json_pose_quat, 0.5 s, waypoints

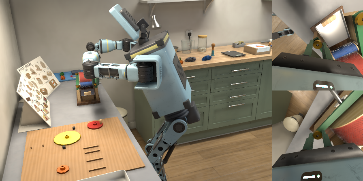R 612 -374 968, 0 0 -100, 20 98 0, 29. L 481 -83 968, 0 0 -100, 93 -37 0, 29. Base. Camera -216 1682 1620, 20 -91 -36, -98 -21 -4
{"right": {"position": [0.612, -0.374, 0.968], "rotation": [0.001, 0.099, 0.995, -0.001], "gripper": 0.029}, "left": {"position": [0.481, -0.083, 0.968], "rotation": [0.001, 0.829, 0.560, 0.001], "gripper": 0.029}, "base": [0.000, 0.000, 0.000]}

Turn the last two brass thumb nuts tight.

{"right": {"rotation": [0.001, 0.417, 0.909, -0.001], "gripper": 0.018}, "left": {"rotation": [0.002, 0.964, 0.265, 0.002], "gripper": 0.018}}
